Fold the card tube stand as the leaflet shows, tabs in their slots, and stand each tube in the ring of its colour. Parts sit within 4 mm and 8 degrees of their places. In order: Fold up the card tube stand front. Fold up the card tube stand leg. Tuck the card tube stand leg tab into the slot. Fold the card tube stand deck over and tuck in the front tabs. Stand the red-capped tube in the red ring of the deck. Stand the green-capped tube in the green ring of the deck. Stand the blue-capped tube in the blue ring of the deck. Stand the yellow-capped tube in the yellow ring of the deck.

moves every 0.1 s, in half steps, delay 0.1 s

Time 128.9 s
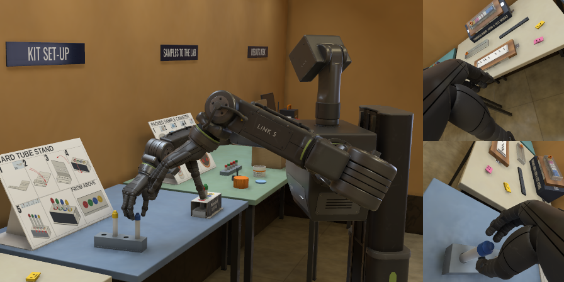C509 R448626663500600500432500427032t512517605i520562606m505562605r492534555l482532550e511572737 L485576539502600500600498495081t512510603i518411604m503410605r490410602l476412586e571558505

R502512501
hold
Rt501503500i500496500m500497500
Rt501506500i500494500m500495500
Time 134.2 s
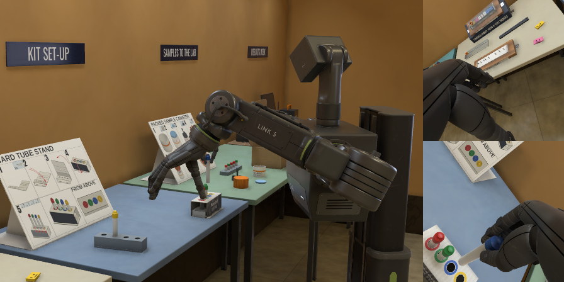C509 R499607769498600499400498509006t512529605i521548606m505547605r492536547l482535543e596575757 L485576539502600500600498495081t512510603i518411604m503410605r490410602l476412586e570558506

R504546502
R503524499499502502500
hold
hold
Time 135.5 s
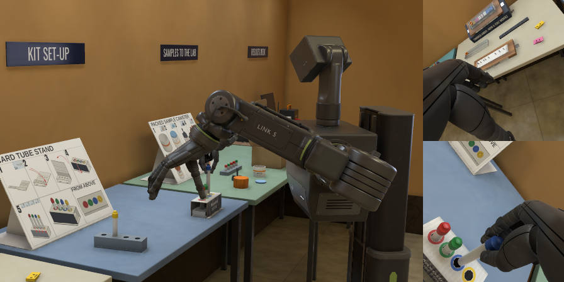C509 R499614769497600499401497511006t512529605i521547606m505547605r492536547l482535543e597576757 L485576539502600500600498495081t512510603i518411604m503410605r490410602l476412586e570558506

R503506499497500501500
R503506499
R503508499
R502512501
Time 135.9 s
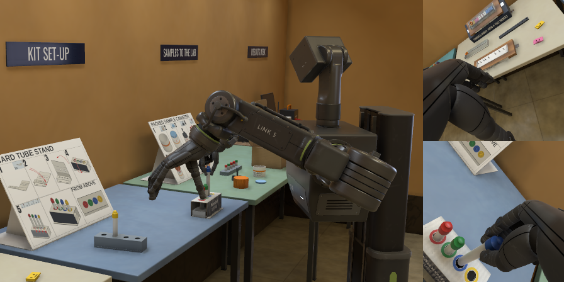C509 R499615768496600497401497511006t512529605i521547606m505547605r492536547l482535543e597576757 L485576539502600500600498495081t512510603i518411604m503410605r490410602l476412586e570559506

R502512501
hold
hold
R503500499
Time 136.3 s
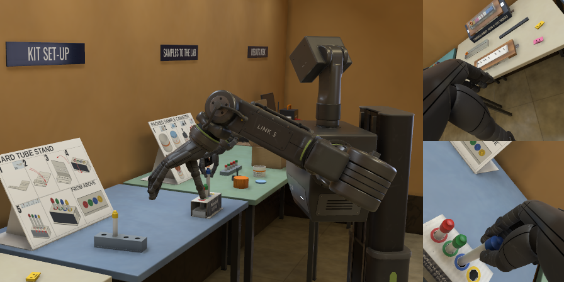C509 R499617769496600497401497511006t512529605i521547606m505547605r492536547l482535543e597576757 L485576539502600500600498495081t512510603i518411604m503410605r490410602l476412586e570558506

hold
hold
R503510499
R503522499
R503534499
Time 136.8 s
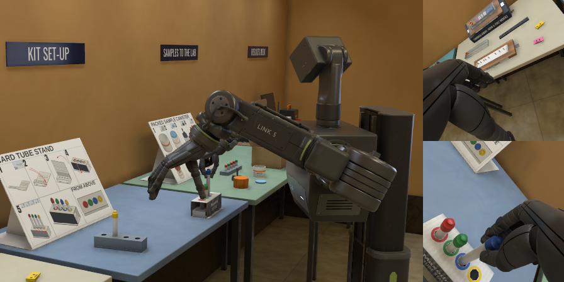C509 R499618768497600497401497511006t512529605i521547606m505547605r492536547l482535543e598576757 L485576539502600500600498495081t512510603i518411604m503410605r490410602l476412586e570558506

R502536501498500499500
R502534501
R503532499500500500500
R504530497502500501500
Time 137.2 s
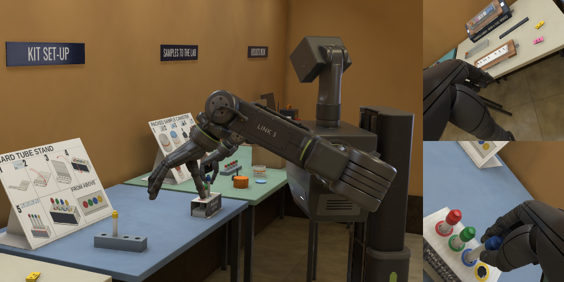C509 R499625769497600497401497511006t512529605i521547606m505547605r492536547l482535543e597577757 L485576539502600500600498495081t512510603i518411604m503410605r490410602l476412586e570558506

R504528497
R504524497502500501500
R503520499
Rt504517494i496486494m500496498
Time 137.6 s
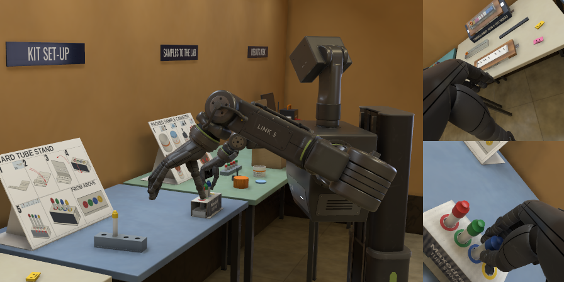C509 R500629768497600498401497511006t512529605i521547606m505547605r492536547l482535543e597577757 L485576539502600500600498495081t512510603i518411604m503410605r490410602l476412586e570558506

hold
hold
Rt503513496i497490496m500497499
Rt501504499i499497499m500499500
Rt500499500i500501500m500501500
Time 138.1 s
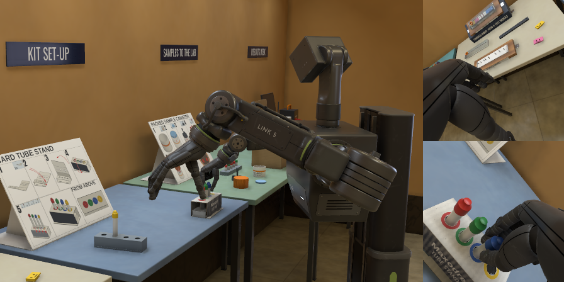C509 R500630768497600498401497511008t512527605i521548607m505547605r492536547l482535543e597577757 L485576539502600500600498495081t512510603i518411604m503410605r490410602l476412586e570558506

Rt500499500i500501500m500501500
Rt500498500i500501500m500502500
Rt500498500i500502500m500503500
Rt500495500i500506499m500506500r500499501l500499501
Rt501491500i499513499m500511500l500500502
Rm500511500r500499505l500499503
